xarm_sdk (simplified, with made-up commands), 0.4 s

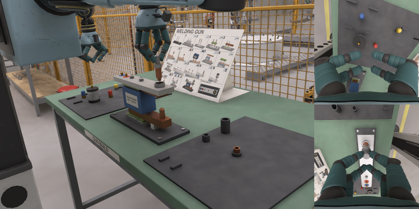R 331 -89 238, -1 0 -100, -100 1 1, 9, tips 19 -13 130, 19 12 131, -19 6 131, -19 -5 131. L 334 378 165, 0 0 -100, 97 25 0, 18, tips 19 17 109, 19 -17 109, -19 -16 109, -19 17 109. Base. Camera -129 -778 381, 52 79 -33, 81 -58 -9
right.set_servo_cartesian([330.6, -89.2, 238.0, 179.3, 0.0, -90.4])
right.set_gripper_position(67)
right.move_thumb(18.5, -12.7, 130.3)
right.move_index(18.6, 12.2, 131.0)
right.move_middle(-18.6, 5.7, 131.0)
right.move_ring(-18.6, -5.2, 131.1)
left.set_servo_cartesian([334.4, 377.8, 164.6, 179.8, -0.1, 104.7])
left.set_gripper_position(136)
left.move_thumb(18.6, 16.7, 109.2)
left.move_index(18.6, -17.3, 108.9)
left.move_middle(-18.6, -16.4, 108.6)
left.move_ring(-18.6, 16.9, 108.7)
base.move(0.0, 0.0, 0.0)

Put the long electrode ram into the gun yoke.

right.set_servo_cartesian([331.0, -89.2, 217.0, 179.2, -0.1, -90.4])
right.set_gripper_position(0)
right.move_thumb(18.5, -3.9, 127.4)
right.move_index(18.6, -2.8, 124.5)
right.move_middle(-18.6, -9.2, 123.8)
right.move_ring(-18.6, 9.9, 123.7)
left.set_servo_cartesian([334.4, 377.5, 164.7, 179.8, -0.1, 104.7])
left.set_gripper_position(134)
left.move_thumb(18.6, 16.6, 109.2)
left.move_index(18.6, -17.2, 108.7)
left.move_middle(-18.6, -15.9, 108.0)
left.move_ring(-18.6, 16.4, 108.9)
base.move(0.1, -0.1, 0.0)
